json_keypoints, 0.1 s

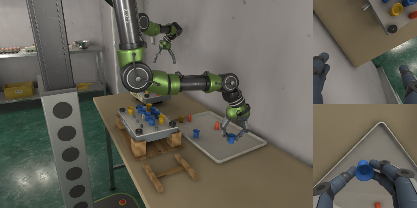R 484 -359 81, -6 4 -100, -77 63 7, 20, tips 0 -22 145, 12 16 146, -12 14 147. L 648 449 240, 0 1 -100, -77 64 1, 126, tips 0 75 145, 12 -74 147, -12 -74 147. Base. Camera -156 -851 535, 45 80 -38, 87 -49 1
{"right": {"points": [491.1, -364.1, 200.4, 499.5, -371.6, 79.3, 468.8, -346.4, 82.1], "thumb": [0.0, -21.7, 145.5], "index": [11.5, 16.3, 146.3], "middle": [-11.5, 14.0, 146.7]}, "left": {"points": [648.3, 448.4, 360.2, 591.9, 495.9, 240.6, 703.9, 402.1, 239.8], "thumb": [0.0, 75.2, 145.4], "index": [11.5, -74.1, 146.5], "middle": [-11.5, -74.1, 146.5]}, "base": [0.0, 0.0, 0.000]}

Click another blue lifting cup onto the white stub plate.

{"right": {"points": [465.3, -335.5, 270.8, 466.6, -337.1, 150.4, 448.8, -325.5, 151.9], "thumb": [0.0, -2.7, 137.4], "index": [11.5, 2.3, 141.3], "middle": [-11.5, 1.9, 140.8]}, "left": {"points": [647.9, 448.6, 360.3, 591.5, 496.1, 240.8, 703.5, 402.3, 239.9]}, "base": [0.1, 0.1, 0.000]}
